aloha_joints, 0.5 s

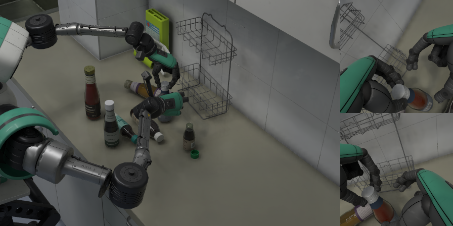R joints 77 55 -75 110 36 -41 116, 618 -86 134, 33 75 -58, 92 -40 1, 69, tips 15 5 124, 24 89 125, 6 88 125, -10 40 66, -21 39 60. L joints 105 15 -89 67 83 -60 20, 646 -39 158, 0 -1 -100, -83 56 0, 21, tips 15 -23 125, 24 -60 126, 7 -59 125, -10 -43 56, -22 -41 51. Torso joints 223. Camera -303 -1362 1287, 47 64 -61, 81 -58 1
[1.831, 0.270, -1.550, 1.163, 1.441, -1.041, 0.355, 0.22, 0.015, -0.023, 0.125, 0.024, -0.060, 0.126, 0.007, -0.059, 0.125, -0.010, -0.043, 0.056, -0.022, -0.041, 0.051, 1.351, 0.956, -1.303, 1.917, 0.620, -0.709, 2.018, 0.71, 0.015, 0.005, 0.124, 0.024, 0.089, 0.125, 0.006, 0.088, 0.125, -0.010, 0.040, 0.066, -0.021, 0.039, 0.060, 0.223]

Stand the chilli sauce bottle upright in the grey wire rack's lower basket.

[1.830, 0.267, -1.553, 1.164, 1.435, -1.042, 0.369, 0.22, 0.015, -0.022, 0.125, 0.024, -0.061, 0.126, 0.007, -0.060, 0.126, -0.011, -0.043, 0.056, -0.021, -0.041, 0.051, 1.336, 0.896, -1.320, 1.874, 0.563, -0.709, 2.052, 0.62, 0.015, 0.009, 0.124, 0.024, 0.087, 0.125, 0.006, 0.086, 0.125, -0.011, 0.040, 0.066, -0.021, 0.040, 0.059, 0.225]
